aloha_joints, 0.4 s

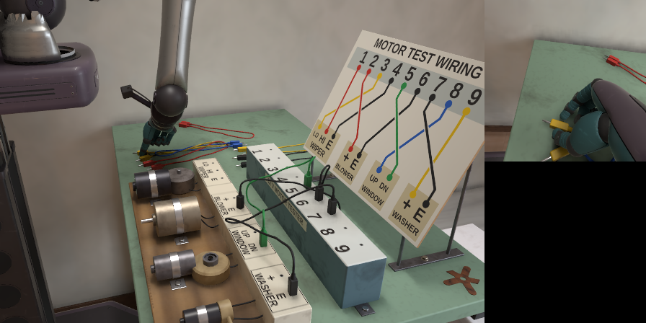R joints -18 71 -11 123 -76 -57 23, 252 165 14, -41 16 -90, 36 93 0, 6, tips 17 32 124, 16 63 125, 6 43 74, -10 40 66, -21 39 60. Torso joints 800. Base. Camera 148 -930 489, 30 85 -43, 94 -33 0
[-0.314, 1.245, -0.194, 2.152, -1.321, -0.998, 0.398, 0.07, 0.017, 0.032, 0.124, 0.016, 0.063, 0.125, 0.006, 0.043, 0.074, -0.010, 0.040, 0.066, -0.021, 0.039, 0.060, 0.800, 0.000, 0.000, 0.000]

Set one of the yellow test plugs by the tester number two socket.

[-0.312, 1.261, -0.191, 2.144, -1.313, -0.997, 0.391, 0.00, 0.014, 0.038, 0.125, 0.016, 0.056, 0.126, 0.006, 0.043, 0.073, -0.010, 0.040, 0.066, -0.021, 0.039, 0.059, 0.799, 0.000, 0.000, -0.001]
